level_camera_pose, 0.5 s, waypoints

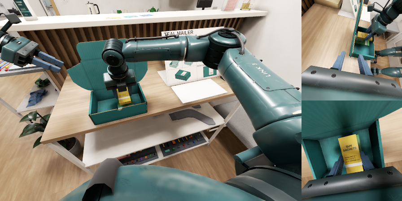R -124 330 382, -8 97 24, 95 1 31, 49. L -359 204 402, 70 67 23, 31 1 -95, 40. Base. Head -18 44. Camera 1237, 0 69 72, 100 0 0
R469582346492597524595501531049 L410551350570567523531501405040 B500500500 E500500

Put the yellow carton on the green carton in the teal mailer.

R469593346492597524595501531043 L410551351
